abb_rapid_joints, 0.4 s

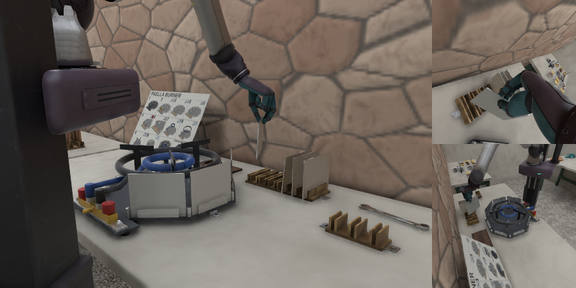R joints 28 60 16 75 112 -56 -63, 593 -295 1028, -2 -3 -100, -4 -100 3, 0, tips 15 39 124, 23 52 125, 6 53 125, -10 42 57, -22 41 51. Torso joints 881. Base. Camera -470 -367 1189, 96 20 -22, 20 -98 -2
MoveAbsJ [27.9,60.2,15.7,74.8,112.4,-56.4,-63.5], vmax, fine, tool0;
g_MoveTo 0.0;
Set_thumb [14.9,39.4,123.6];
Set_index [22.9,52.4,125.3];
Set_middle [5.8,52.9,124.5];
Set_ring [-10.3,41.5,56.5];
Set_little [-21.8,41.4,51.3];
Set_torso [881.2];
Set_base [0.0,0.0,0.0];

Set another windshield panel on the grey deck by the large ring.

MoveAbsJ [24.9,46.0,19.5,94.7,96.1,-39.5,-73.1], vmax, fine, tool0;
g_MoveTo 0.4;
Set_thumb [16.4,53.6,118.4];
Set_index [21.4,45.1,122.4];
Set_middle [5.4,46.7,121.5];
Set_ring [-10.2,43.5,55.6];
Set_little [-21.1,40.6,52.0];
Set_base [0.2,0.1,0.0];
